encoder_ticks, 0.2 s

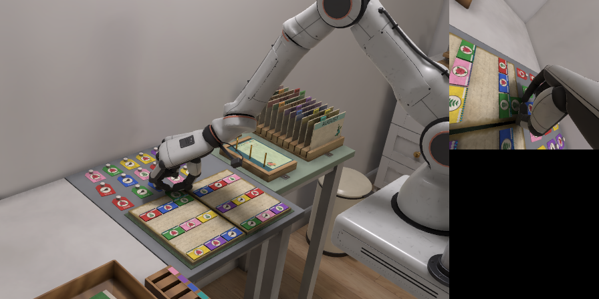R joints -11 47 106 -54 -32 24, 675 217 19, 26 -1 -97, 50 86 13, 0, tips 24 51 155, 26 78 157, 9 64 89, -14 61 79, -31 59 72. Torso joints 583. Base. Camera -253 1001 825, 60 -64 -48, -69 -72 9
1927,2580,3255,1431,1689,2319,0,24,51,155,26,78,157,9,64,89,-14,61,79,-31,59,72,583,0,0,2048

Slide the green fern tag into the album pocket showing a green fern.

1924,2571,3268,1419,1696,2332,0,25,58,152,27,71,153,9,64,89,-14,61,79,-31,59,72,583,0,0,2048
